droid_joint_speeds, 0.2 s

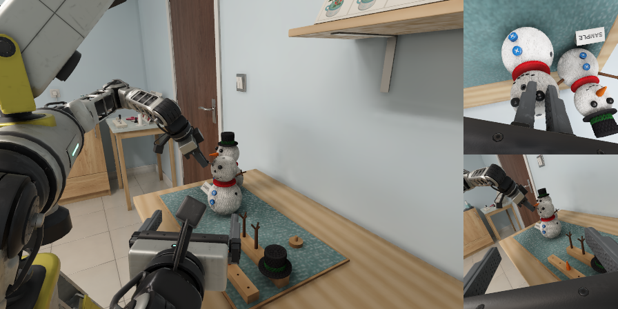R joints -19 24 37 143 -67 76 -41, 285 -179 270, 41 91 -7, 91 -41 -5, 110. L joints 112 64 -110 134 -116 85 -119, 420 264 204, 51 20 -84, 11 95 30, 13. Torso joints 386. Base. Camera 205 -544 498, 35 89 -31, 93 -37 -2

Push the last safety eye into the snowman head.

[0.00, 0.00, 0.00, 0.00, 0.00, 0.00, 0.00, 0.00, -0.06, -0.04, -0.02, -0.11, -0.06, -0.07, -0.04, 1.00, 0.000, 0.000, 0.000, 0.00]
